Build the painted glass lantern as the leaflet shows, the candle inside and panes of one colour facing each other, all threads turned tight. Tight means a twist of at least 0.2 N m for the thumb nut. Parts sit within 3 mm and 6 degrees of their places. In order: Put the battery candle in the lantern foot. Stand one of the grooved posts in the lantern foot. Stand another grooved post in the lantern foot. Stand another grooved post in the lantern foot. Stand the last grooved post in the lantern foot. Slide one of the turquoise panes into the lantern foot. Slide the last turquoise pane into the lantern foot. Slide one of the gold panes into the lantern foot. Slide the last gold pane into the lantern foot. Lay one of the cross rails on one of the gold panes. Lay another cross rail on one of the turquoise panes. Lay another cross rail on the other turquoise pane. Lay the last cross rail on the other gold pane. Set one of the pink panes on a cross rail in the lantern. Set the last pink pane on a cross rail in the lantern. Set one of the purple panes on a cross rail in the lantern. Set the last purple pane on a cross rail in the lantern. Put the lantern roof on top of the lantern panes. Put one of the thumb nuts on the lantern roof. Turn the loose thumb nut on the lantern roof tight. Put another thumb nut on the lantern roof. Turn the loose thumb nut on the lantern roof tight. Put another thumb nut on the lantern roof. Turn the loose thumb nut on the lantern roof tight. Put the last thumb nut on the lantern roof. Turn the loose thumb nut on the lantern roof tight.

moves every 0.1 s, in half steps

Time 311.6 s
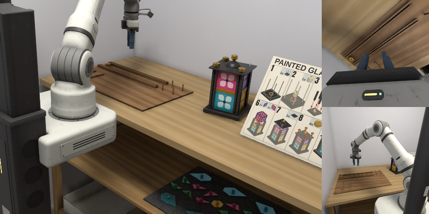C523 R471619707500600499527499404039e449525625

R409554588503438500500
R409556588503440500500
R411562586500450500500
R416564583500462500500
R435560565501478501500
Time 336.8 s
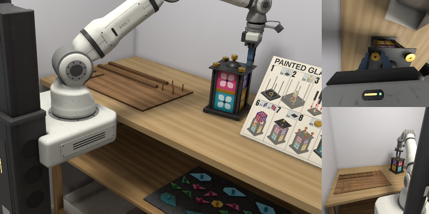C523 R592608622500600500473500404033e507533586

R500500500500378500500
R500498500500378500500
R500498500500380500500
R499500499500380500500
R499500499500378500500
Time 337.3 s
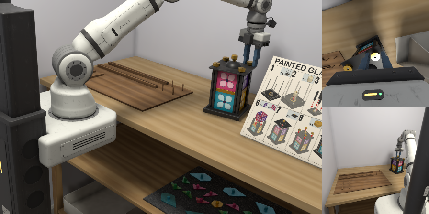C523 R592608622500600500570500429033e507533586

R500500500500378500500
R500500500500378500500
R500500500501378501500
R500498500501378501500
R500498500500378500500
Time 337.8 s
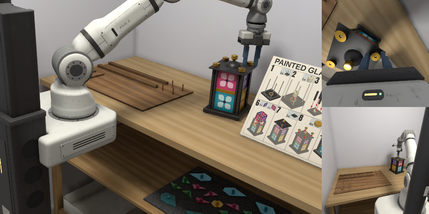C523 R592608622499600500596501527033e507534586

R500500500501378499500
R499500499501378499500
R500500497500380500500
R500500500500386500467
R500500503500426500500
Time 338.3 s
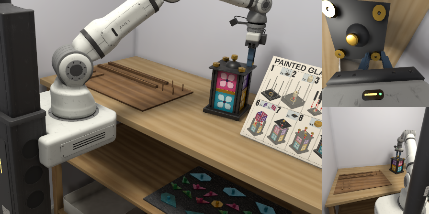C523 R592608622500600499526501597033e507534586

R500500500500468500500
hold
hold
hold
R500498500500548500500
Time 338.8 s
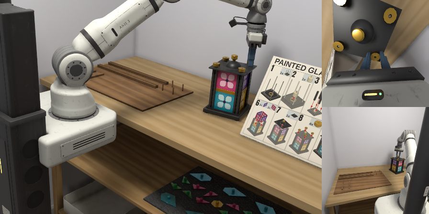C523 R592608622500600499512501599026e507534586

R500498500500594500500
R500498500500620500500
R500498500500622500500
R500498500500622500500
R500498500500622500500
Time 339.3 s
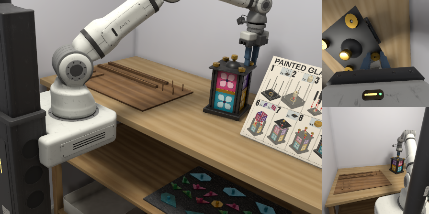C523 R592608622500600500587500549026e507534586

R500498500500622500500
R500498500499622501500
R499498499499622501500
R499498499499622501500
R499498499500622500500
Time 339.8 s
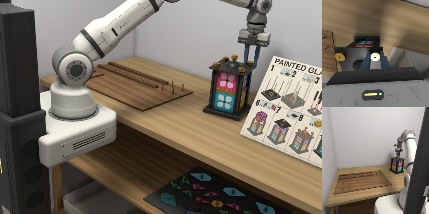C523 R592608622500600500586500448026e507533586

R499498499500622500500
R499500499499622501500
R499500499499622501500
R499498499499622501500
R499498499499622499500
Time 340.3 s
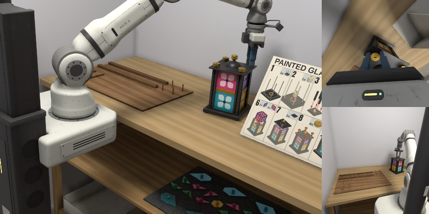C523 R592608622500600500507500400026e507534586

R500498500499622499500
R500500500500622500500
R500500500500622500500
R500500500500620500500
R500500500500620500500
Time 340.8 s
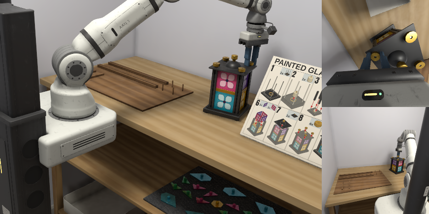C523 R592608622500600500412500453025e507533586

R500498500500622500500
R500500500499622501500
R500500500499622501500
R500500500500622500500
R500500500500614500510
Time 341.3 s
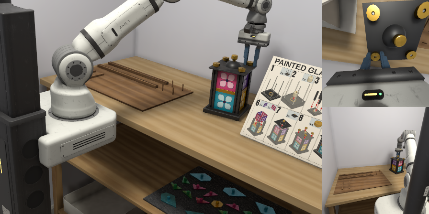C523 R592608622500600500416500554025e507534586

R500500500500576500507
hold
hold
R499498499
hold
hold
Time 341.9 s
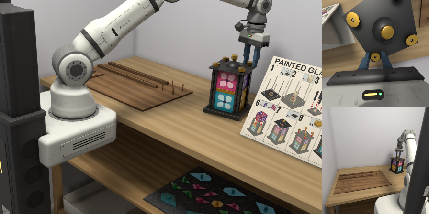C523 R592608622500600500438500579032e507533586

hold
R500500500500454500500
R500500500500406500500
R500500500500380500500
R500500500500380500500
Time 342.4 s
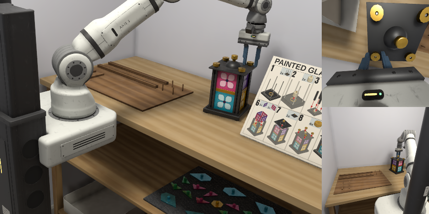C523 R592608622500600499408500538032e507534586

R500498500500378500500
R500498500500378500500
R500498500501378501500
R499500499501378501500
R499500499500378500500
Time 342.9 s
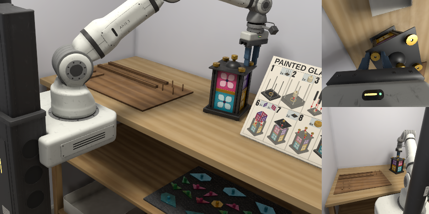C523 R592608622500600500428499430032e507534586

R500500500500378500500
R499498501500378500500
R500500500501380501500
R499500499501380501500
R500500500500378500500
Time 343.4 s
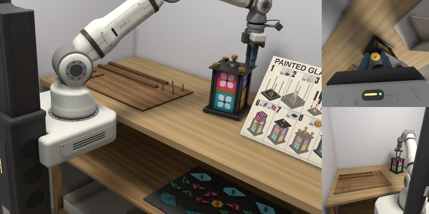C523 R592608622499600500525500403032e507534586

R500500500500378500500
R500500500500378500500
R500500500500378500500
R500500500500378500500
R500498500500378500500
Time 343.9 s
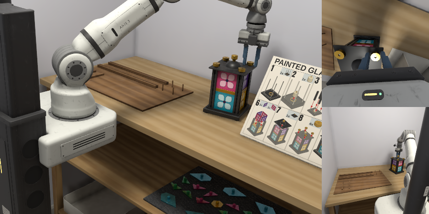C523 R592608622500600499597500474032e507534586

R499498499501378501500
R499500499501378501500
R500500500501378499500
R500500500501378499500
R500498500500380500500
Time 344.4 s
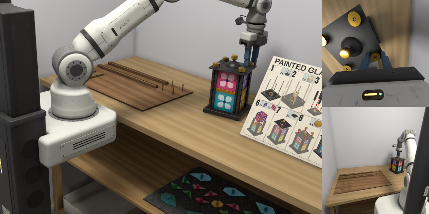C523 R592608622500600500570501572032e507533586

R500498500500380500500
R500500500500386500467
R499500499500424500500
R500500500500468500500
R500500500
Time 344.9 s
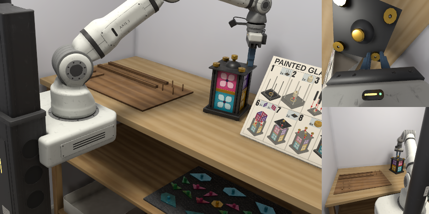C523 R592608622500600499512501599024e507534586

hold
hold
R500500500500548500500
R500500500500596500500
R500500500500622500500
R500500500500622500500
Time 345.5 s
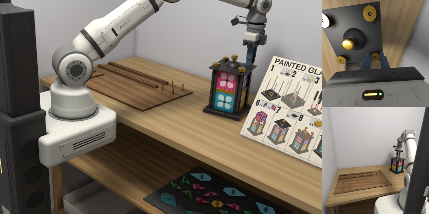C523 R592608622500600499551501586024e507534586

R500500500500624500500
R500500500500624500500
R499500499500624500500
R499500499500622500500
R499500499500624500500
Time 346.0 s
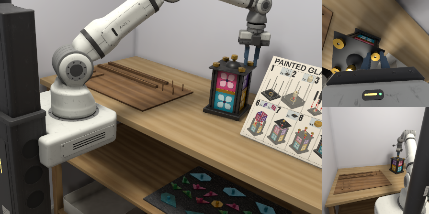C523 R592608622500600500599500486024e507533586

R499500499499624501500
R499500499499624501500
R499500499499622501500
R499500499499622501500
R499500499499624501500
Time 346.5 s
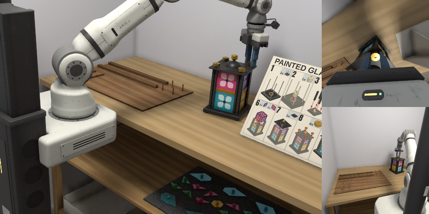C523 R592608622500600500545500411024e507533586

R499500499499624501500
R499500499499624501500
R497500500499624501500
R497500500499624501500
R497500500499622501500
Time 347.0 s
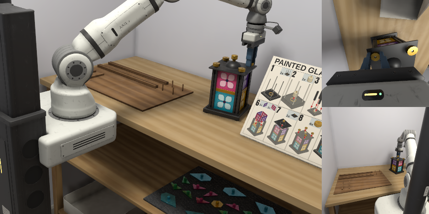C523 R592608622500600500434500424024e507533586

R497500500499622501500
R499500501499624501500
R499500501499618501500
R500500500500578500500
R499500499500534500500
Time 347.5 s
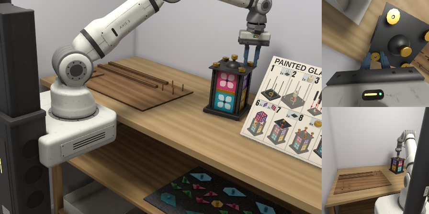C523 R592608622500600499400500508026e507534586

hold
hold
R499500499500502500510
hold
hold
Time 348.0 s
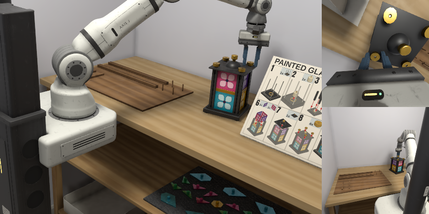C523 R592608622500600500401500512036e507534586

R500498500
hold
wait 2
R500466500
R497430497500500500534
R481394491
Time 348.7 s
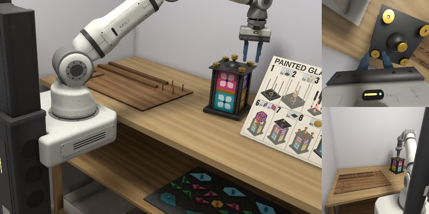C523 R592602622500600500401500512036e506532586

R462386482
R454398480
R457426482
R474464490
R490488496
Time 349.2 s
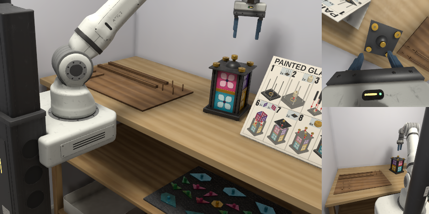C523 R583581618500600500401500512070e497521582

hold
hold
hold
hold
hold
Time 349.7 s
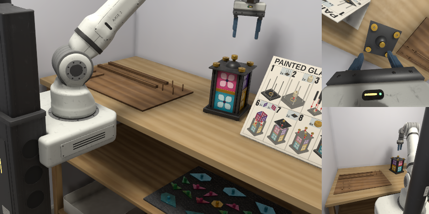C523 R583581618500600500401500512070e497521582

hold
hold
hold
hold
hold
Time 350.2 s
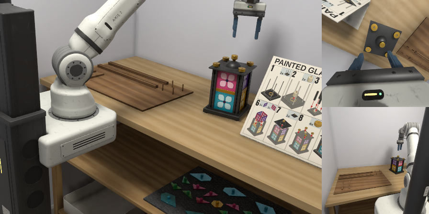C523 R583581618500600500401500512070e497521582

done
